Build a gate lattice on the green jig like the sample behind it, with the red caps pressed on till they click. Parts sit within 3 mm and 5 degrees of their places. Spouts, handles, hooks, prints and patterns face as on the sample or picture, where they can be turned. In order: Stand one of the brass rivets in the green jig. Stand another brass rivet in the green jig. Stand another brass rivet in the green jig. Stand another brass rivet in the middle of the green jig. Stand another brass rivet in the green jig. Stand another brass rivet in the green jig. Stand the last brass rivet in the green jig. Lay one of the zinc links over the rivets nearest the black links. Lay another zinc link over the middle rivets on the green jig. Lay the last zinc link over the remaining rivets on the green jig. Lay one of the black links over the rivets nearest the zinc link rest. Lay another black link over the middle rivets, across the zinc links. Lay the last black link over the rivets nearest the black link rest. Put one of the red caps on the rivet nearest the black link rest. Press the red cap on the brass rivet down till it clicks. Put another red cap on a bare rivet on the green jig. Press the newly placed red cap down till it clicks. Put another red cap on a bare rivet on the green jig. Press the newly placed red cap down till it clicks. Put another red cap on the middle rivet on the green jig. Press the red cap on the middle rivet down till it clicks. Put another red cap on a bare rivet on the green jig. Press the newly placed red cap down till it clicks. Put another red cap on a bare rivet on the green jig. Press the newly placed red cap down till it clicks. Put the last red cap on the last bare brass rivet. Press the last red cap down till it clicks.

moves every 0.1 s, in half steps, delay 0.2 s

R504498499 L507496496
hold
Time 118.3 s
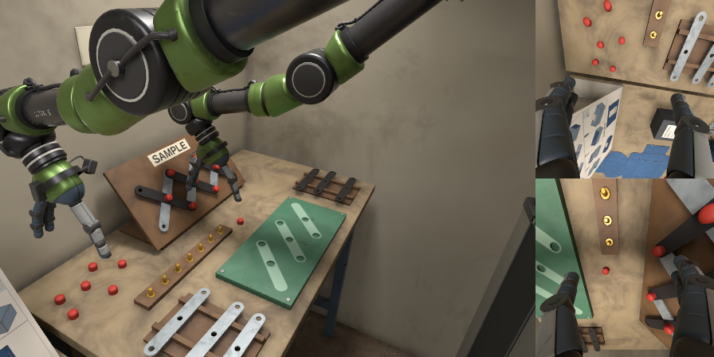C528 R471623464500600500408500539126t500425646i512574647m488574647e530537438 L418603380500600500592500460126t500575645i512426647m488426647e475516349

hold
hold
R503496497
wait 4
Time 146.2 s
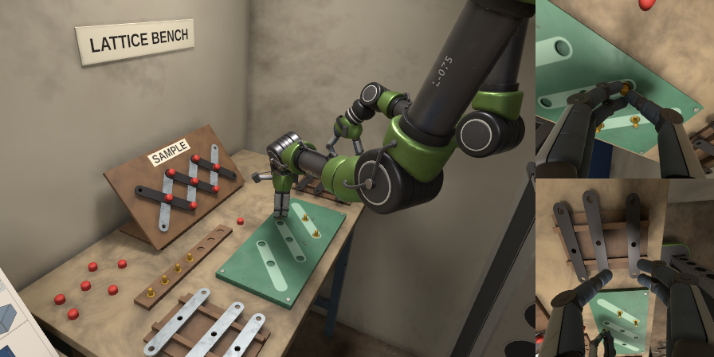C528 R570622518501600500590499456034t500474645i512525646m488525646e627562434 L519641466499600500501500600000t500508644i512490647m488498644e556561374

hold
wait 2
L500502496
L500506496
L499512494
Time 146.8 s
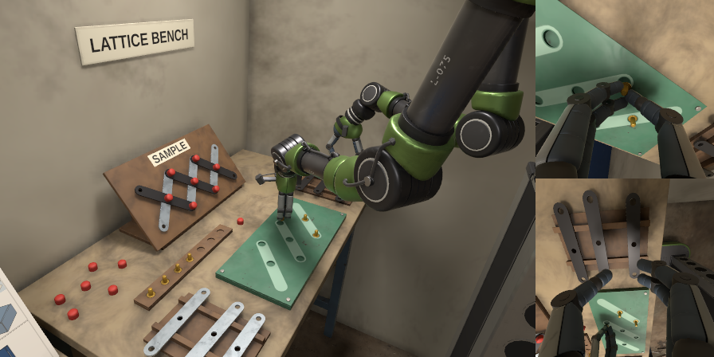C528 R570622518501600500590499456034t500474645i512525646m488525646e627562434 L520642467499600499501501600000t500509645i512490647m488498644e556561375

L499516494
L499518494
L498514496t500495498i500509496
L499510498t500498499i500503499
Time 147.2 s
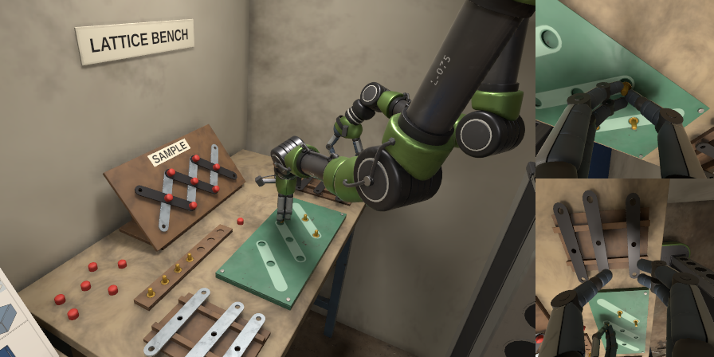C528 R570622518501600500590499456034t500474645i512525646m488525646e627562434 L520644466500600499501501600000t500509645i512490647m488498644e556561375

L501508497t500501500i500499500m500499500
Lt500502500i500498500m500497500
L501500497t500503500i500497500m500496500
L501494497t500504500i500495500m500495500
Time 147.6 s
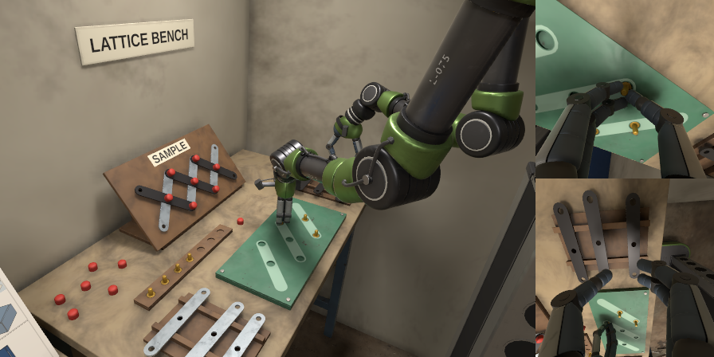C528 R570622518501600500590499456034t500474645i512525646m488525646e627562434 L520646466499600500501500600000t500510645i512489647m488497644e556561376

L500486496t500505500i500494500m500492502
L491472491i500496500m500492502
L480464483t500502500i500499499
L458464468m500496501
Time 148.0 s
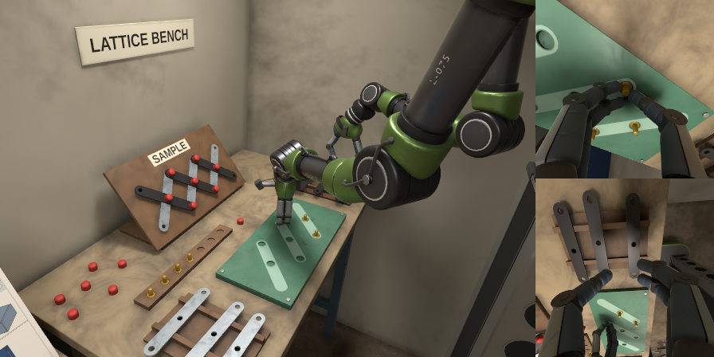C528 R570622518501600500590499456034t500474645i512525646m488525646e627562434 L519645466499600499501501600011t500515645i512484647m488491645e556561375

L436470452502502499500i500501500
L415478436
L400488426502504499500
L392494419
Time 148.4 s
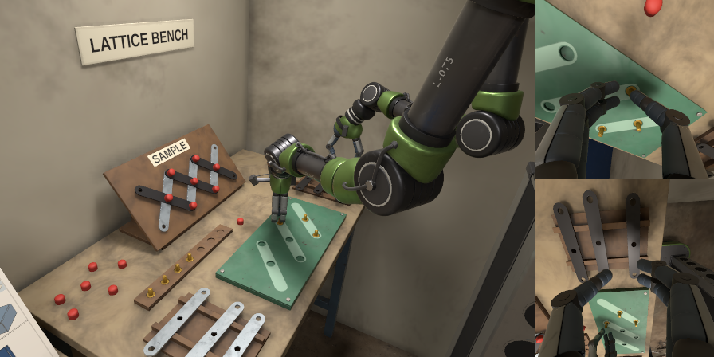C528 R570622518501600500590499456034t500474645i512525646m488525646e627562434 L513640461500600500501500600014t500516645i512484647m488486646e555562371

L387496417500504500500
L386498415
L386498415
L386498415500502500500
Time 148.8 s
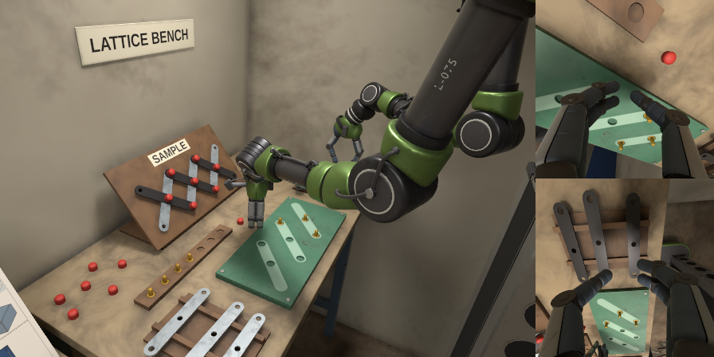C528 R570622518501600500590499456034t500474645i512525646m488525646e627562434 L496639449500600501503499600014t500516645i512485647m488486646e551561369

L387498417500504500500
L389500418
L394502422
L407506431498502501500
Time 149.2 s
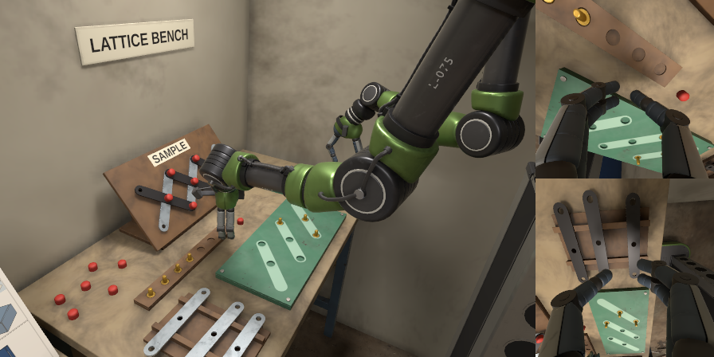C528 R570622518501600500590499456034t500474645i512525646m488525646e627562434 L478639436501600501505499600014t500516645i512485647m488486646e543560369

L428510445
L454512463
L474512480
L490508489
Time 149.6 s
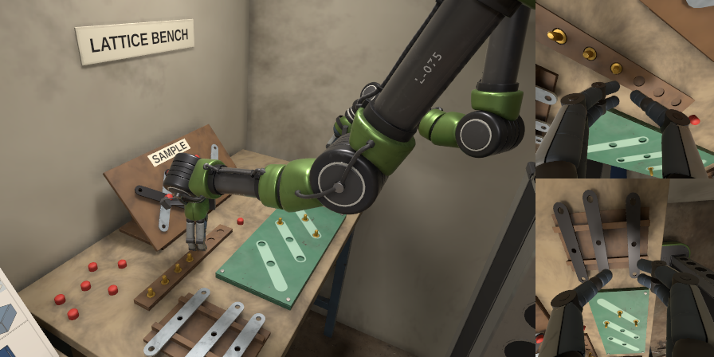C528 R570622518501600500590499456034t500474645i512525646m488525646e627562434 L464641426501600500506500600014t500516645i512485647m488486646e534557370

L495504496
hold
hold
hold
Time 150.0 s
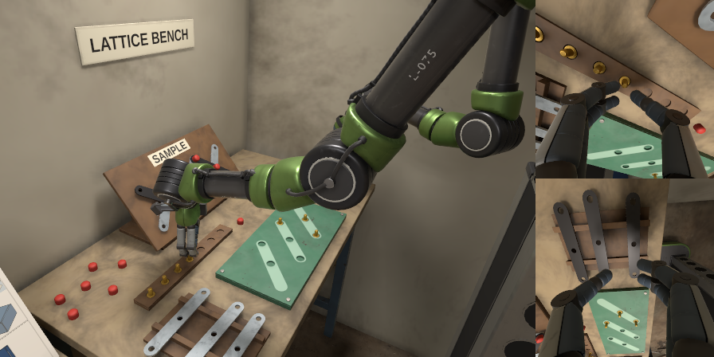C528 R570622518501600500590499456034t500474645i512525646m488525646e627562434 L462642424501600500506500600014t500516645i512485647m488486646e533556370

hold
hold
L503498501
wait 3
L502502499
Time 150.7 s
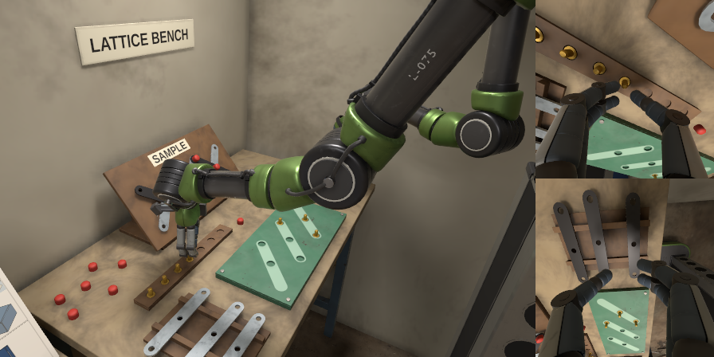C528 R570622518501600500590499456034t500474645i512525646m488525646e627562434 L462642424501600500506500600014t500516645i512485647m488486646e533556370

L502508499
L502518499501502502500
L502524499t500497501i500505500m500503501
L504526500t500496501i500506500m500504501
L502520499t500495500i500506500m500505500
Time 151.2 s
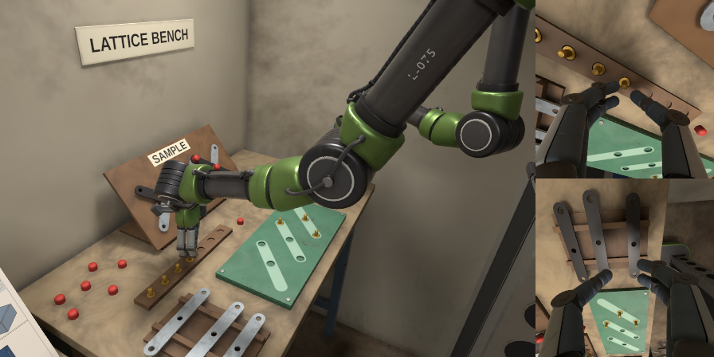C528 R570622518501600500590499456034t500474645i512525646m488525646e627562434 L462644424500600500506500600014t500516645i512485647m488486646e532556371

L502512499t500494500i500506500m500506500
Lt500494500i500501500m500506500
Lt500499500i500501499m500506500
Lt500497498i500506498m500502499
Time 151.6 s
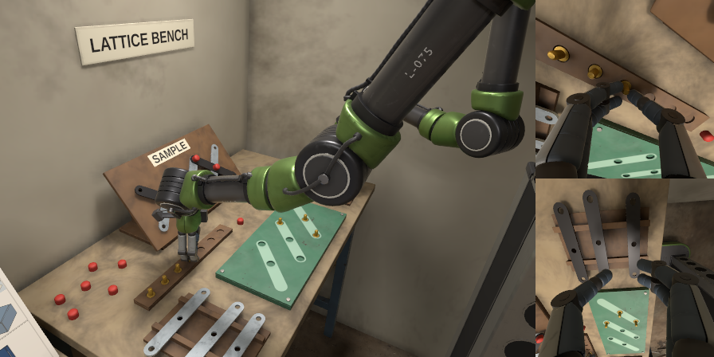C528 R570622518501600500590499456034t500474645i512525646m488525646e627562434 L462647424500600500507500600003t500511646i512490648m488491647e531555371

L502498499t500494496i500509496m500503497
L502492499t500496498i500507498m500500499
L504478500
L510466502
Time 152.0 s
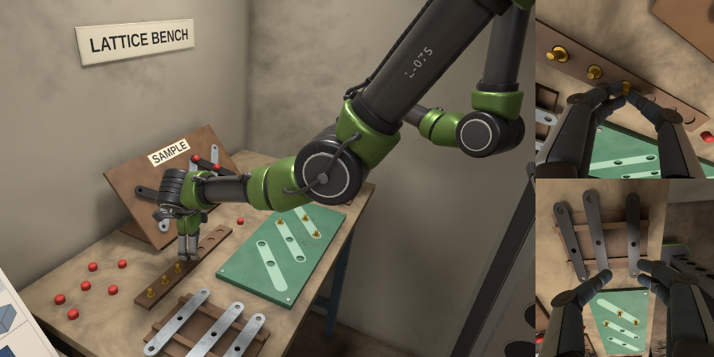C528 R570622518501600500590499456034t500474645i512525646m488525646e627562434 L462647424500600500507500600000t500509645i512490647m488496645e531555371

L527456508m500499500
L551456516
L582466527
L609478536500502500500
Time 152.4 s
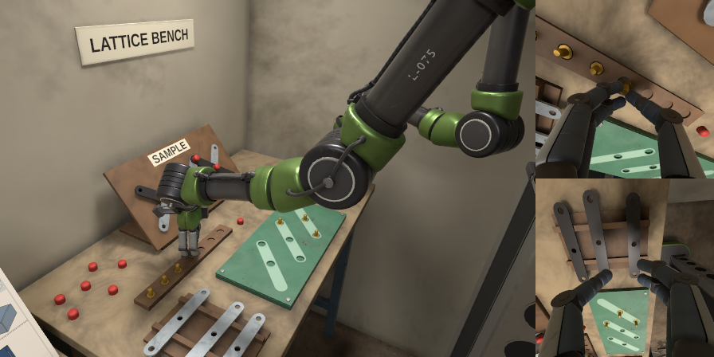C528 R570622518501600500590499456034t500474645i512525646m488525646e627562434 L464642425500600500507500600000t500509645i512490648m488495646e536557369

L629488543
L640494547
L645496548500502500500
L646498550
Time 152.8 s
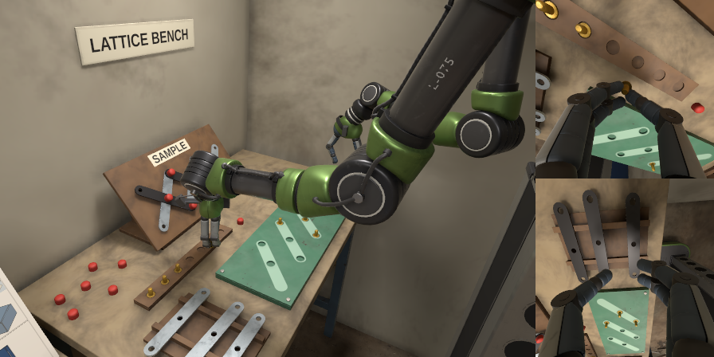C528 R570622518501600500590499456034t500474645i512525646m488525646e627562434 L480639431499600500507500600000t500509645i512490648m488495645e549562365

L646498550502502499500i500507497
L645500548502502499500
L641502546t500497499
L631506542t500496498m500501499
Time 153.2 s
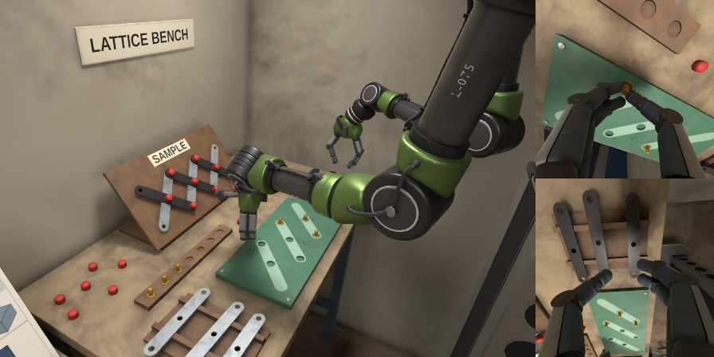C528 R570622518501600500590499456034t500474645i512525646m488525646e627562434 L502639439499600500508500600000t500509645i512490647m488495645e560564360

L609510536501502497500t500497499m500500499
L584516526
L551518516m500499501
L529518508
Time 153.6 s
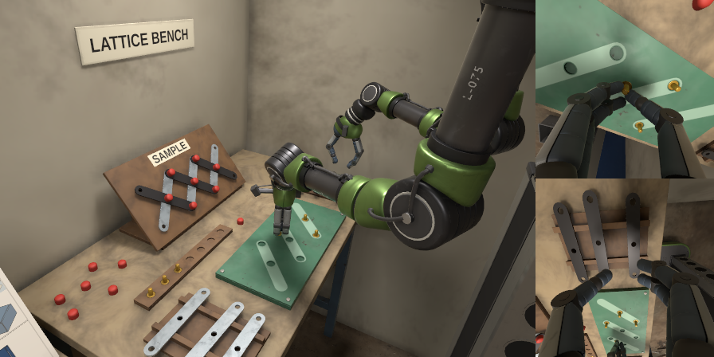C528 R570622518501600500590499456034t500474645i512525646m488525646e627562434 L521640446499600500509500600000t500509645i512490647m488495645e564564357

hold
hold
hold
hold
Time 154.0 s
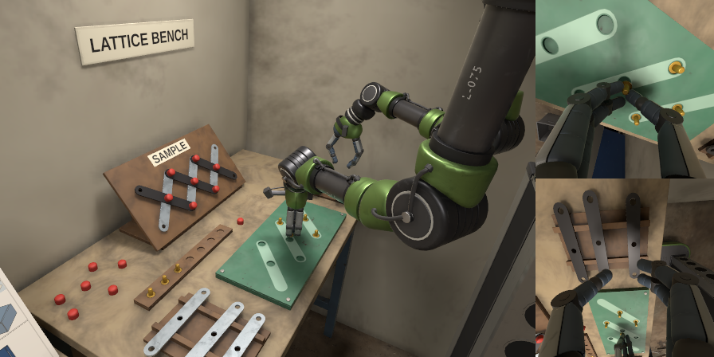C528 R570622518501600500590499456034t500474645i512525646m488525646e627562434 L526642448500600500509500600000t500510645i512490647m488494646e565564357

L500502496
L499506494
L499512494
L499516494
L500518496
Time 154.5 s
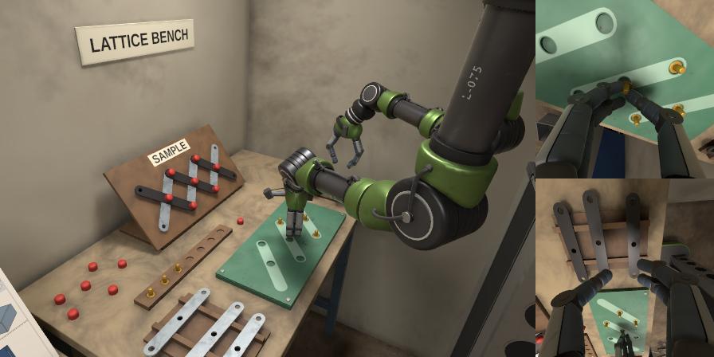C528 R570622518501600500590499456034t500474645i512525646m488525646e627562434 L526643447500600500509500600000t500510645i512490647m488494646e565564357

L500514496t500498499i500505498
L501510497t500499500i500502500
L501506497t500501500i500499500m500499500
Lt500502500i500498500m500497500
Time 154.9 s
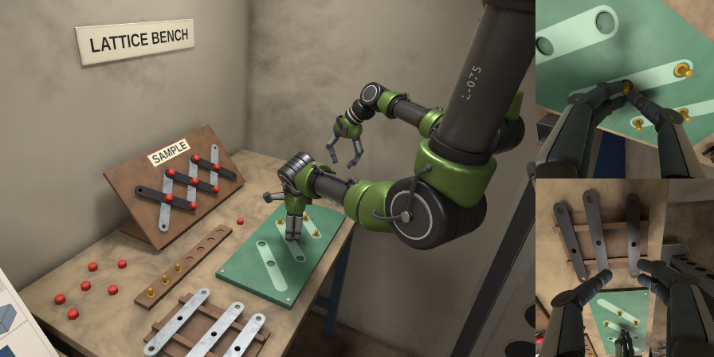C528 R570622518501600500590499456034t500474645i512525646m488525646e627562434 L526646447501600500509500600001t500510645i512490647m488494646e564564357

Lt500503500i500496500m500496500
L501494497t500504500i500495500m500495500
L498484496t500505500i500494500m500494501
L489472492t500503500m500495501
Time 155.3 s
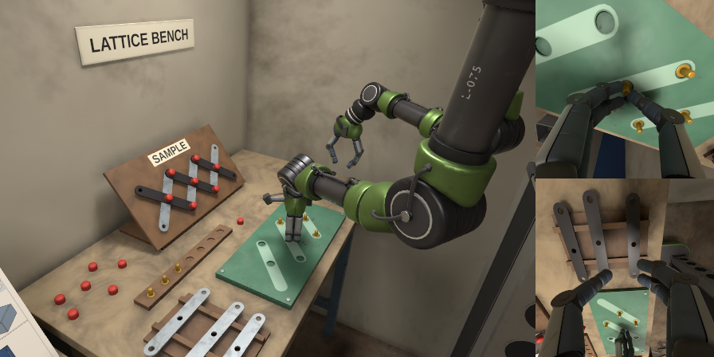C528 R570622518501600500590499456034t500474645i512525646m488525646e627562434 L526646447500600500510500600006t500513646i512489647m488492646e564564357

L475464486i500499500m500496501
L448464473
L421470462
L395480451
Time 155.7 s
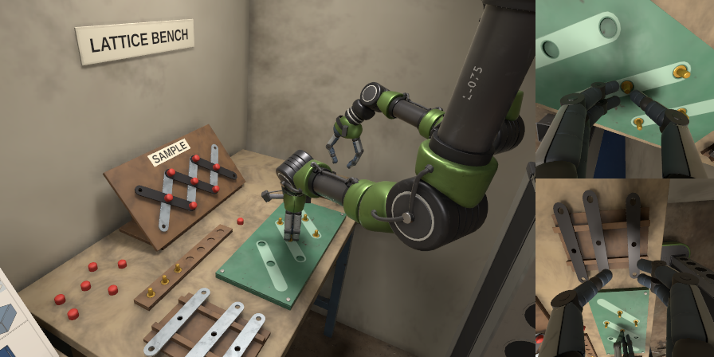C528 R570622518501600500590499456034t500474645i512525646m488525646e627562434 L523642446500600500509500600014t500516646i512484647m488486647e565564356

L380490443
L370496437499500503500
L367496436
L366498435
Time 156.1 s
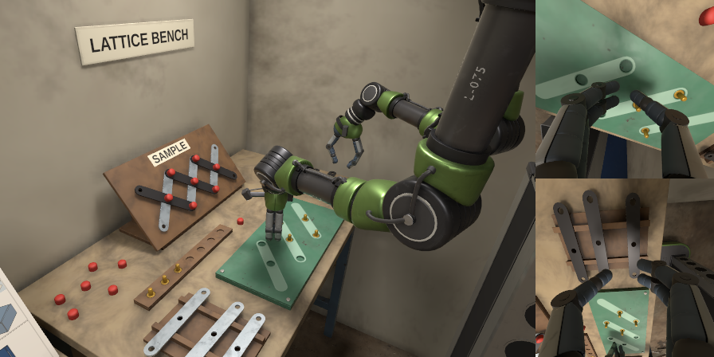C528 R570622518501600500590499456034t500474645i512525646m488525646e627562434 L508639438501600500509500600014t500516646i512484647m488486647e561564359

L365496435
L365498435
L365498435500498500500
L367500436
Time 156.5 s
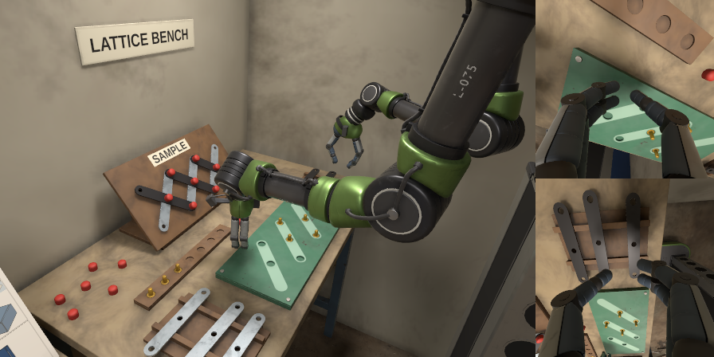C528 R570622518501600500590499456034t500474645i512525646m488525646e627562434 L487639429500600500509500600014t500516646i512484647m488486647e552562363

L373500438
L391506447
L413510455
L444512471
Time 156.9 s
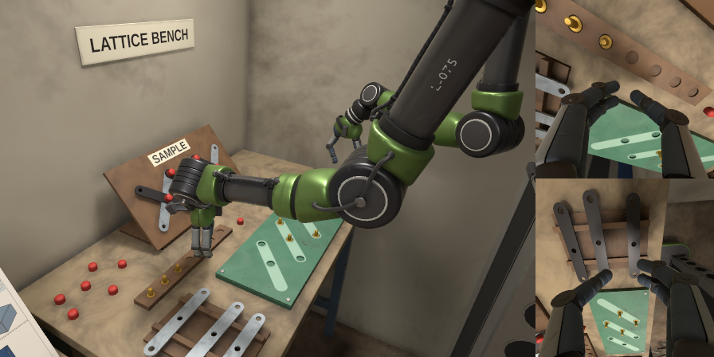C528 R570622518501600500590499456034t500474645i512525646m488525646e627562434 L466640419500600501509499600014t500516646i512485647m488486647e538559366

L468512483
hold
L496504497
hold
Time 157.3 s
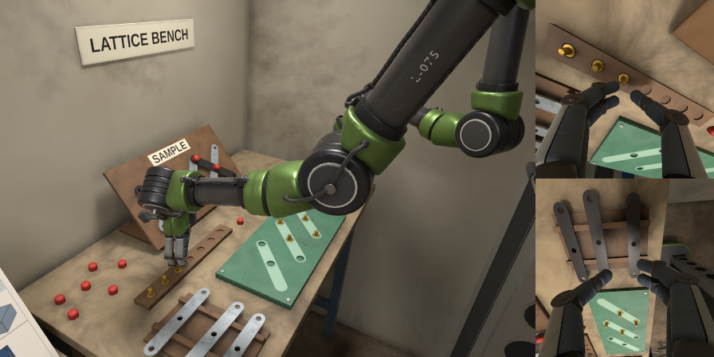C528 R570622518501600500590499456034t500474645i512525646m488525646e627562434 L457642414500600500509500600014t500516646i512485647m488486647e531556367

hold
hold
L502504499
L502508499
L502518499
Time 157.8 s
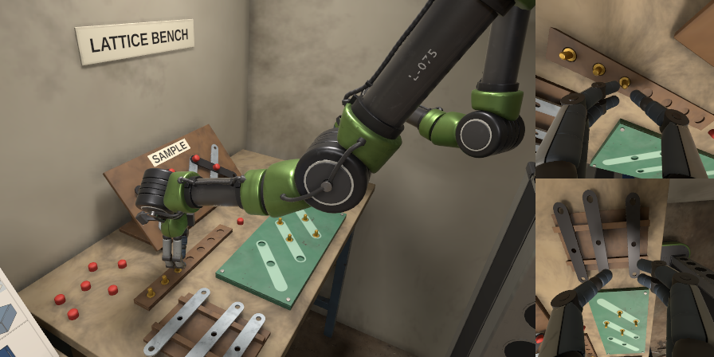C528 R570622518501600500590499456034t500474645i512525646m488525646e627562434 L456642414500600500509500600014t500516646i512485647m488486647e530556367

L500524500t500495500i500505500m500504500
L500524500t500494500i500506500m500505500
L500520500499498503500t500494500i500506500m500505500
Lt500494500i500507500m500505500
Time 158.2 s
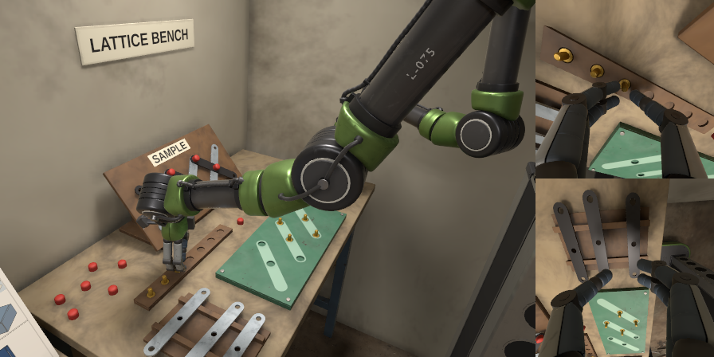C528 R570622518501600500590499456034t500474645i512525646m488525646e627562434 L456646414500600500509500600008t500513646i512488647m488488647e528555368

Lt500499500i500502499m500505500
L504502498500500500500t500498499i500503499m500501500
Lt500494497i500506497m500502498
L502498499t500491496i500508497m500504498
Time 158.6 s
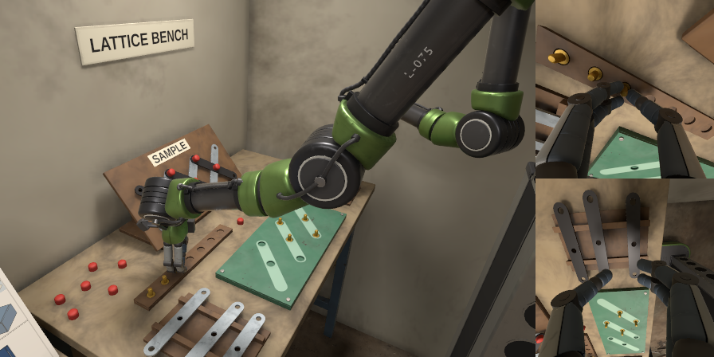C528 R570622518501600500590499456034t500474645i512525646m488525646e627562434 L456647414499600500508500600002t500511646i512490648m488493647e528555368

L502492499t500489495i500510496m500506497
L504480500
L509466500t500492497i500511496
L526458502
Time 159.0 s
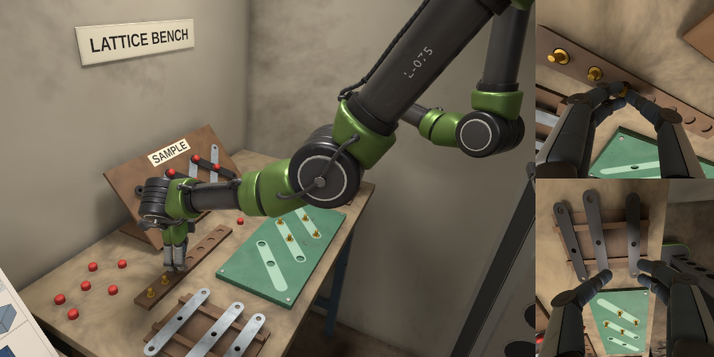C528 R570622518501600500590499456034t500474645i512525646m488525646e627562434 L456646415499600500508500600000t500507645i512489648m488497644e529555368

L547456507i500512495
L580464515
L607476519
L628486521
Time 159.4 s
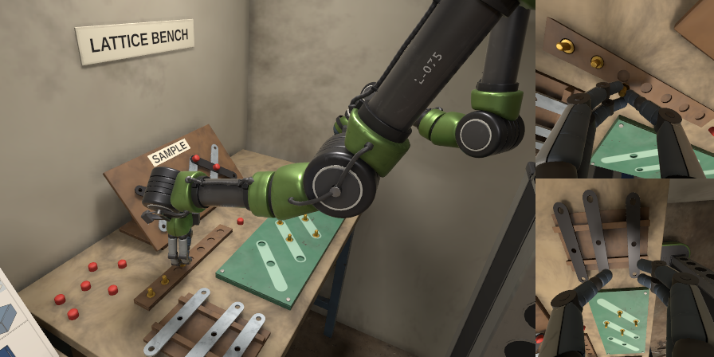C528 R570622518501600500590499456034t500474645i512525646m488525646e627562434 L462640416499600500508500600000t500507645i512489648m488497644e537558366

L641494523500498500500
L646496525
L648498524
L648498524
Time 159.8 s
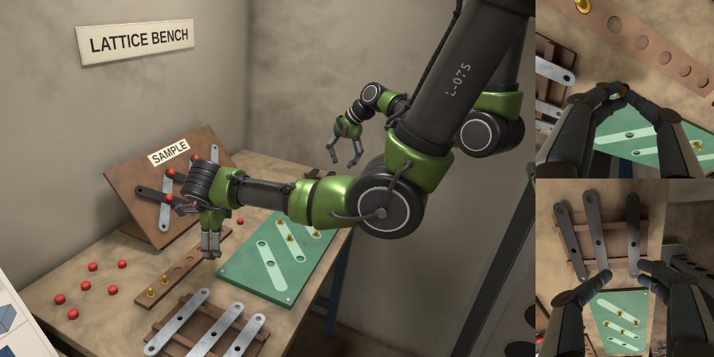C528 R570622518501600500590499456034t500474645i512525646m488525646e627562434 L482639419499600500507501600000t500507645i512489648m488497644e554563360

L648500524
L648500524
L646500525
L641502523502498499500
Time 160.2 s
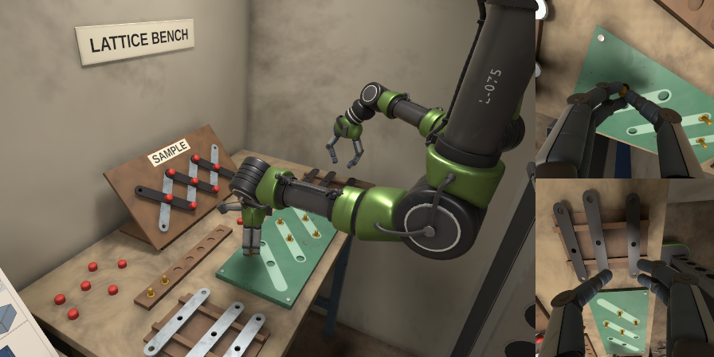C528 R570622518501600500590499456034t500474645i512525646m488525646e627562434 L505639423499600499507501600000t500507645i512489648m488497644e569564351

L631504522
L608510516
L581516512
L549518508
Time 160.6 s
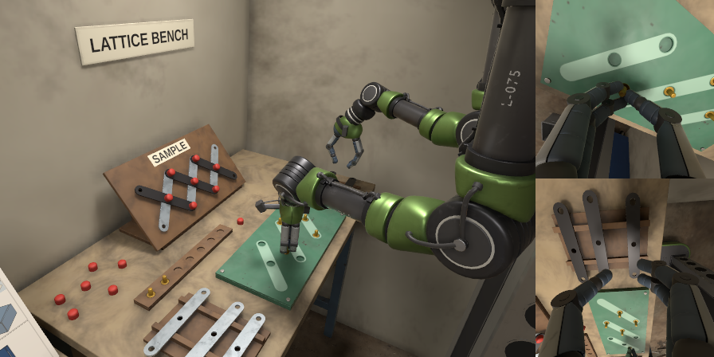C528 R570622518501600500590499456034t500474645i512525646m488525646e627562434 L525639427499600500506500600000t500507645i512489648m488497644e575563342

L526518502
hold
L504506500
hold
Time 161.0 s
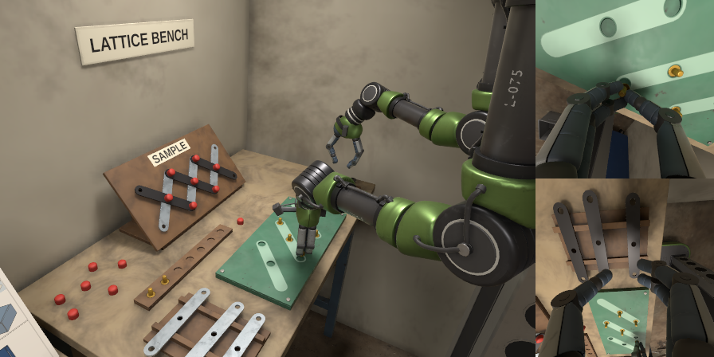C528 R570622518501600500590499456034t500474645i512525646m488525646e627562434 L531642428499600500506500600000t500507645i512489648m488497644e575563340

hold
Lt500494497i500513494
hold
hold
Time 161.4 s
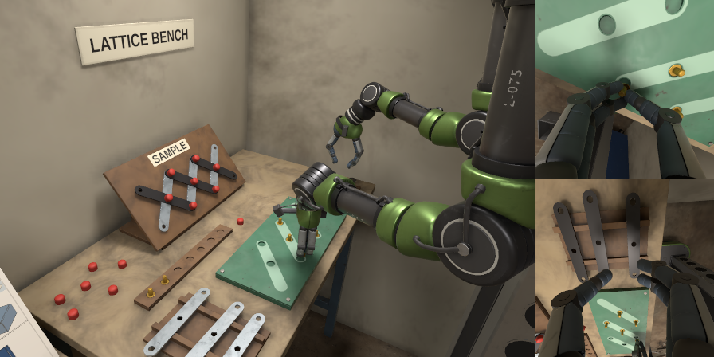C528 R570622518501600500590499456034t500474645i512525646m488525646e627562434 L532643428499600500506500600000t500507645i512489648m488497644e575563340

L499502498
L497504499
L496510497
L496514497
L499516498
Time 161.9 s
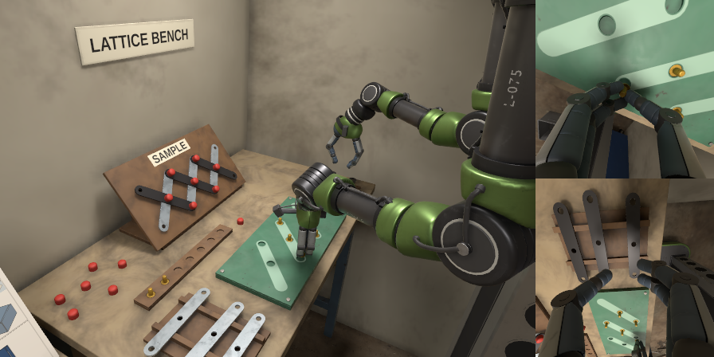C528 R570622518501600500590499456034t500474645i512525646m488525646e627562434 L531643428499600500506500600000t500508645i512490647m488497644e575563340

L499514498t500495498i500509496m500501499
L500512500t500498500i500503499m500501500
Lt500501500i500499500m500499500
Lt500502500i500498500m500497500
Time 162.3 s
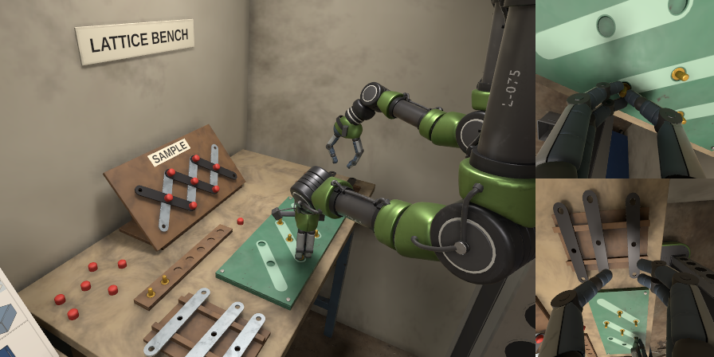C528 R570622518501600500590499456034t500474645i512525646m488525646e627562434 L531645428499600500506500600000t500508645i512490647m488498644e574563341

Lt500503499i500497499m500496500
L501494497t500504500i500496500m500495501
L501484497t500505500m500492501
L490472494i500498500m500493502
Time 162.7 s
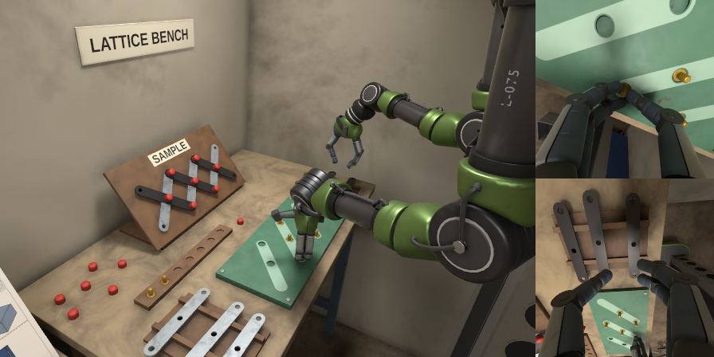C528 R570622518501600500590499456034t500474645i512525646m488525646e627562434 L531646428499600500506500600003t500511645i512487647m488495644e574563341

L477464490500498500500m500494501
L449464484500496500500i500500499m500496501
L423470477
L397480471500494500500
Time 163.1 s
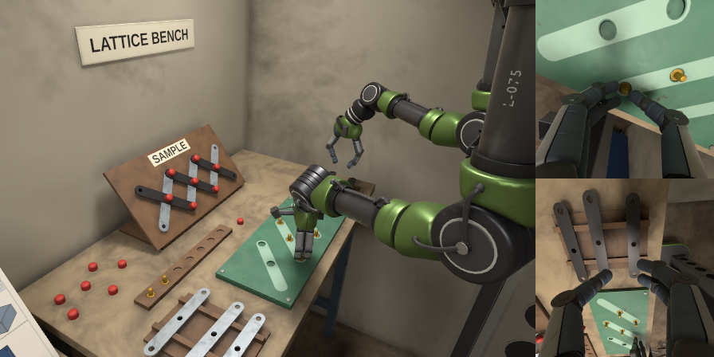C528 R570622518501600500590499456034t500474645i512525646m488525646e627562434 L529642428499600500506500600013t500515645i512485647m488487646e575563341

L379490464500492500500t500501500
L369496460500492500500
L365498458498492501500
L365498458498492501500
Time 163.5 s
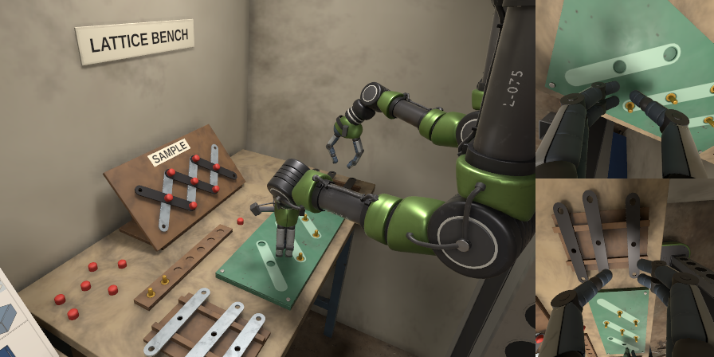C528 R570622518501600500590499456034t500474645i512525646m488525646e627562434 L513639423500600501502499600014t500516645i512485646m488486646e572564348

L365498458498492501500
L365498458500492500500
L363498459500492500500
L363496459500490500500
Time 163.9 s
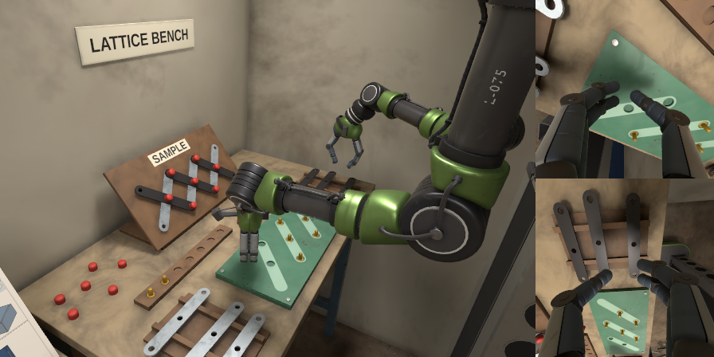C528 R570622518501600500590499456034t500474645i512525646m488525646e627562434 L492639417500600500498500600014t500516645i512485646m488486646e562564356

L365498458498490501500
L368498459498492501500
L375502459498492501500
L392504466
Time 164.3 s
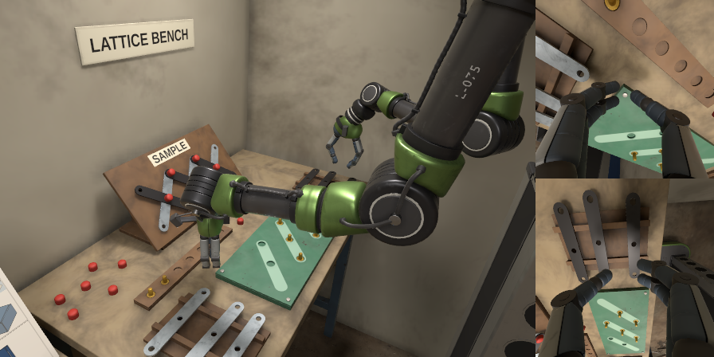C528 R570622518501600500590499456034t500474645i512525646m488525646e627562434 L471639411501600500493500600014t500516645i512485646m488486646e547562361

L414510473501494502500
L443512482
L469512489
L487508493
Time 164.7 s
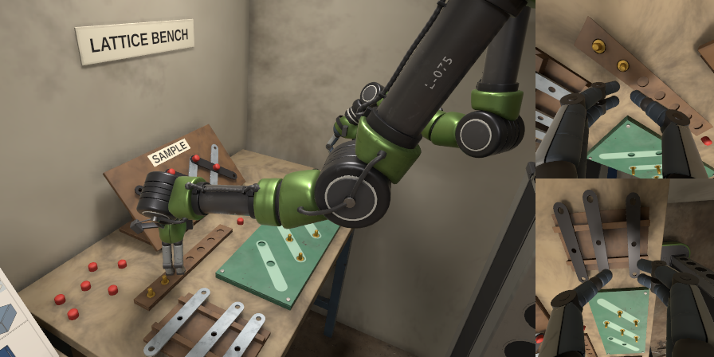C528 R570622518501600500590499456034t500474645i512525646m488525646e627562434 L454640406501600500490500599014t500516645i512485646m488486646e533557363

hold
hold
hold
hold
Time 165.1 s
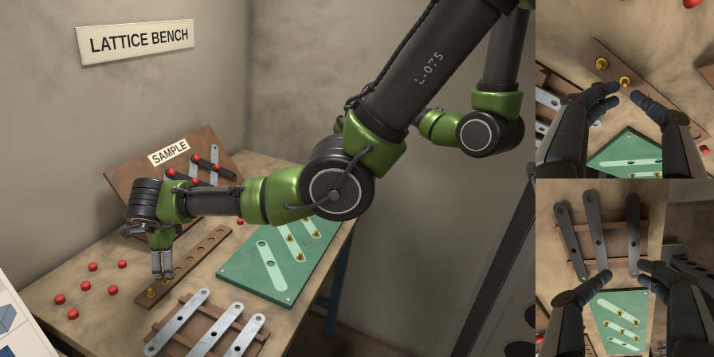C528 R570622518501600500590499456034t500474645i512525646m488525646e627562434 L451642405500600500489500599014t500516645i512485646m488486646e531556364

L500504500
L500508500
L503518501
L503524501t500497500i500504500m500503500
L503524501t500496500
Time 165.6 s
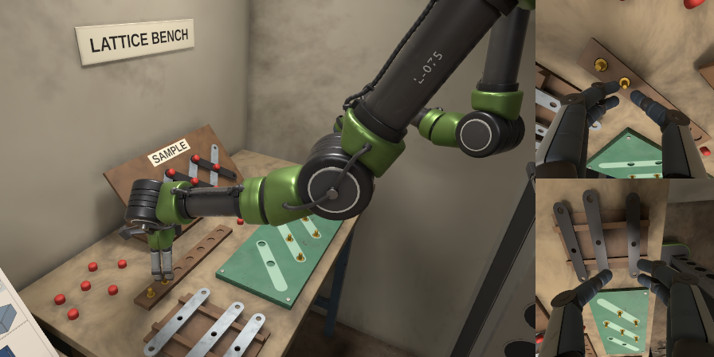C528 R570622518501600500590499456034t500474645i512525646m488525646e627562434 L451643405500600500489500599014t500516645i512485646m488486646e530556364

L502520499498500501500i500505500m500504500
L502512499t500496500i500505500m500504500
Lt500496500i500505500m500504500
Lt500496500i500499500m500504500
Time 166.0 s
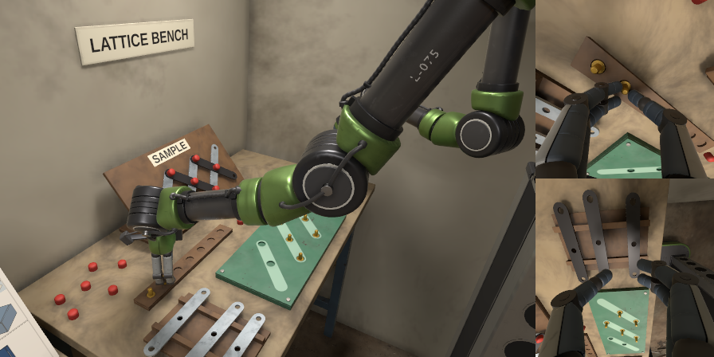C528 R570622518501600500590499456034t500474645i512525646m488525646e627562434 L451647405500600500489500599006t500512645i512489647m488489646e529555365

Lt500501500i500499499m500504500
L502496499m500504500
L502492499t500498499i500504499m500500499
L503478501t500493498i500507499m500502499
